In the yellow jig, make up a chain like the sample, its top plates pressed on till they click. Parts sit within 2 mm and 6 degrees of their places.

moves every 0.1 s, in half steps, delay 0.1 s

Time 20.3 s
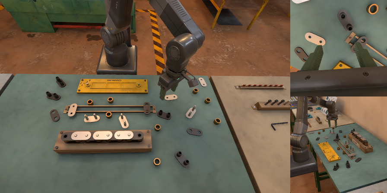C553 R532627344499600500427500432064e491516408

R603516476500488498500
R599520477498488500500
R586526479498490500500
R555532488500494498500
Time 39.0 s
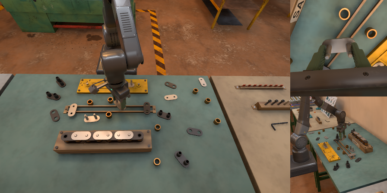C553 R475637339500600499431500572050e472513404

R478492559500464500500
R478490561500464500500
R480490562500464500500
R480490560502464500500
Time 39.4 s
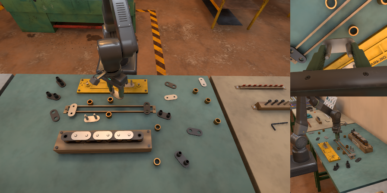C553 R471635352500600499414500551050e468510415

R480490560502464500500
R478492559500466500500
R478494559500466500500
R478496559500464500500
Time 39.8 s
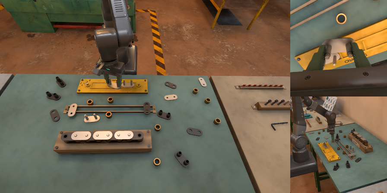C553 R466634365500600500403500526050e464507427

R480502560500464500500
R481524554500468500500
R485546542502474500500
R492550523502486500500
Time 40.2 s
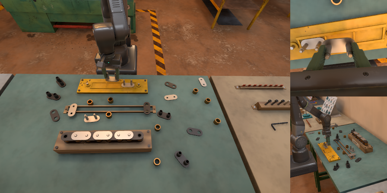C553 R462637377500600499400500501050e461506436

R499540508
R500520500
hold
hold
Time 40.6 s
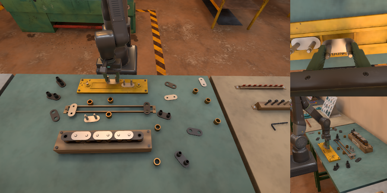C553 R462644379500600500400500497050e463507428

hold
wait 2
R500500500
R502502498500498500500
hold
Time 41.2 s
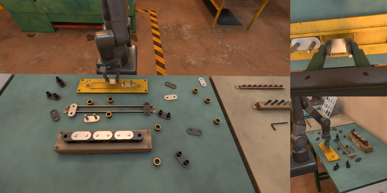C553 R462644379500600500400500497050e463507428

hold
hold
R498514500488500500500
R498528500478500500500
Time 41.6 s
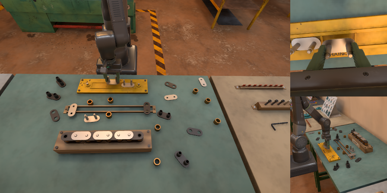C553 R462645378500600499400500496050e464507427

R500524502484500499500
R499512504
R499506504
R499502504
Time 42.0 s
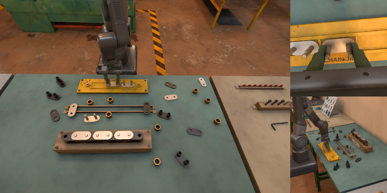C553 R462649379500599490400500496050e465508425

R500504502510500500500
R500504498520500501500
R500504500518500501500
hold
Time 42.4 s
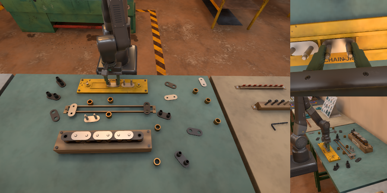C553 R462650379500600499400500496050e466508421

hold
hold
hold
R500500500500500500514
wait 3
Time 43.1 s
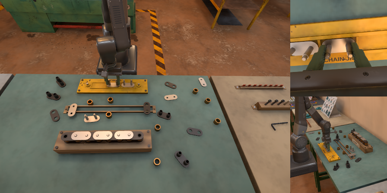C553 R462650379500600500400500497050e466509419

hold
hold
R500490502
R500476502
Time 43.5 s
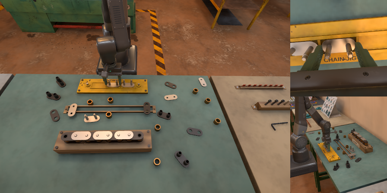C553 R462650379500600500400500496064e466509419

R498454498
R499430496
R490432476500498500500
R477456442500496500500
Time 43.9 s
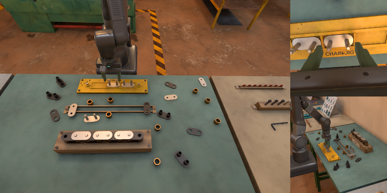C553 R462641378500600500400500496064e462507432

R469484414502494500500
R465498403502494502500
R463504403500494502500
R465504403498494500500
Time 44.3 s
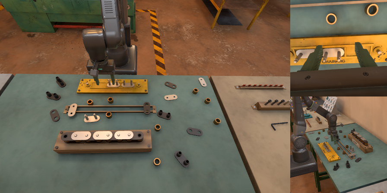C553 R456635362500600501400500493064e462508424

R465504403498494500500
R465504403500494502500
R466510409500494502500
R469516418498494500500
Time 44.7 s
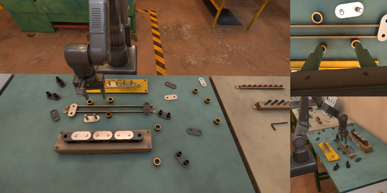C553 R448636341500600501401500488064e461512405

R477524440498496500500
R489530468
R496524489
R498512500
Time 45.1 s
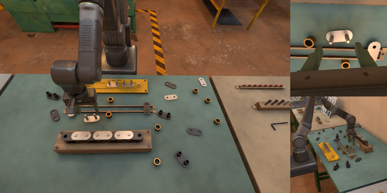C553 R443641327500600500401500485064e459518392

hold
hold
R502498502
hold
hold
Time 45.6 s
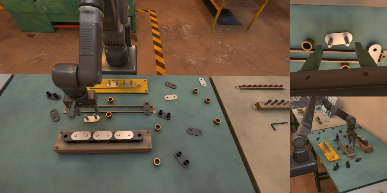C553 R443643327500600500401500485064e459519390

R501496504
hold
hold
hold
R500514502
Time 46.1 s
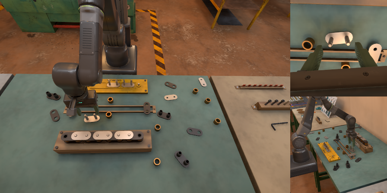C553 R443643327500600500401500485064e459518391

R500528502
R500538502
R500540502
R500534502
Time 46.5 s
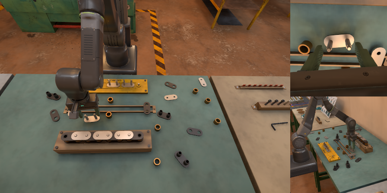C553 R443649327500600500401500485064e459520387

R500526502
hold
hold
hold
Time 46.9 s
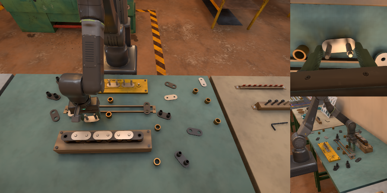C553 R443654327500600500401500485064e459523383

R500500502500500500460
R500500502500500500460
R500500502500500500460
R502498502
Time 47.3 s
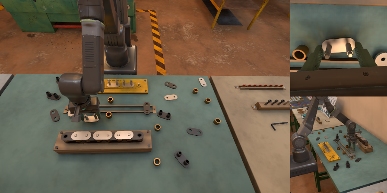C553 R443654327500600500401500485060e459523383

R502498502500500500460
R500498502500500500490
R500498502500500500490
R500498502500500500490
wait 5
R500482502
R501464504
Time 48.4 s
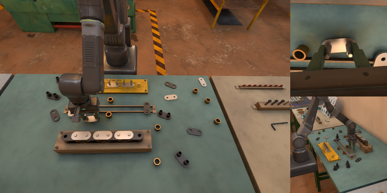C553 R443654327500600500401500485050e459523383

R500440512
R500426526500502500500
R499436557500504500500
R499458585500506500500
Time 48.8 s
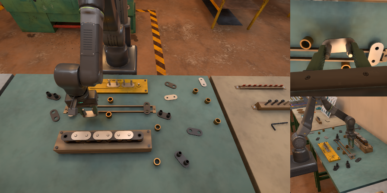C553 R443642330500600500401500486050e459517393

R498474599500506500500
R498482603500506500500
R500486603500506500500
R499486605502508500500
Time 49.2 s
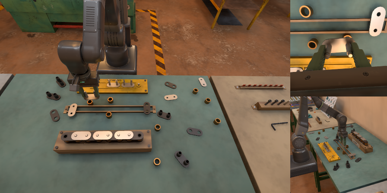C553 R442636350500600499401500490050e459510412

R499486605502508500500
R498492599500506500500
R498520575500504500500
R499546546502504500500
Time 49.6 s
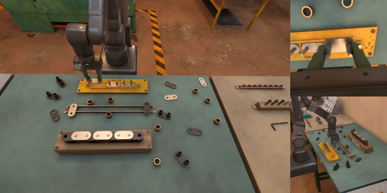C553 R442634372500600499400500495050e459507432

R499550520
R501540506
R500522500
hold
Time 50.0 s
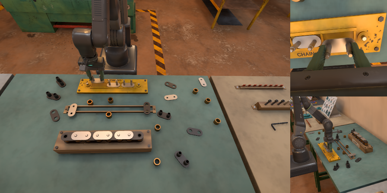C553 R442643379500600500400500497050e459507426

hold
hold
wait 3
R500500500
hold
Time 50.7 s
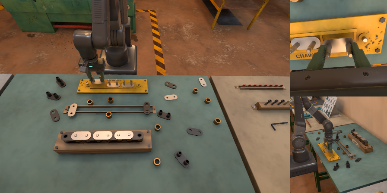C553 R442644378500600500400500497050e459507425

hold
hold
R500514498488500500500
R500528498478500498500
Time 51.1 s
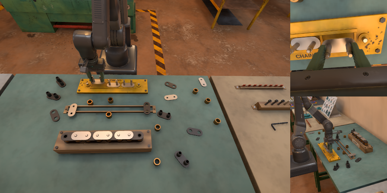C553 R442645378500600499400500497050e459507424

R500526502484500499500
R499514504
hold
R500502502502500500500
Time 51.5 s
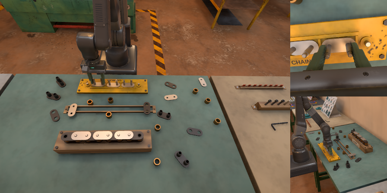C553 R442649379500599490400500497050e459508421

R500502500510500500500
R500504498520500501500
R500504500516500501500
hold
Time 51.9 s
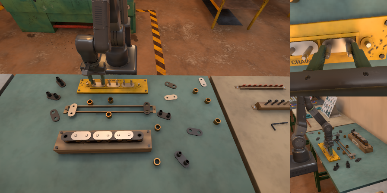C553 R442650378500600499400500497050e459509417

hold
hold
hold
R500500500500500500514
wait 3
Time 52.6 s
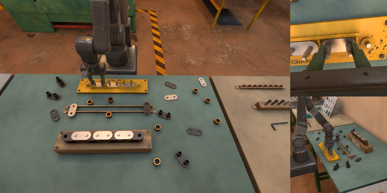C553 R442650378500600500400500497050e459509416

hold
hold
R502490502
R502474502
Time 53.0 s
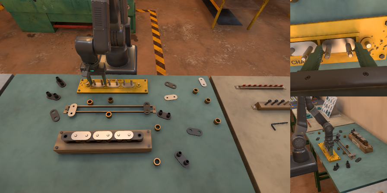C553 R442650378500600500400500497064e459509416

R500452500
R502426498500502500500
R516418486500506500500
R538426466500510500500
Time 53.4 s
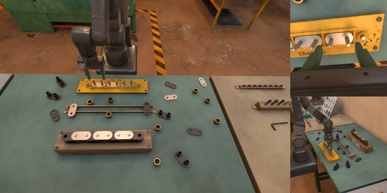C553 R442638378500600500400500498064e459507430

R557448446502514500505
R569476434502518500500
R576496427500520500500
R579502426500520498500
